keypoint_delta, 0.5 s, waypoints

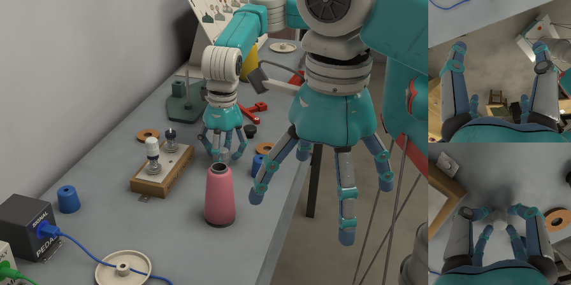R 12 576 890, 0 100 0, 94 0 -33, 39, tips 0 -26 123, 26 0 123, 0 26 123, -26 0 123. L 113 315 413, 0 100 0, -13 0 99, 126, tips 0 73 123, 73 0 123, 0 -73 123, -73 0 123. Base. Camera 599, -1 52 85, 100 1 0

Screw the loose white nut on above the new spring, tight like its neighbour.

R500500500516499495484500506t500509500i493500500m500492500r508500500 L500500500 B500500500
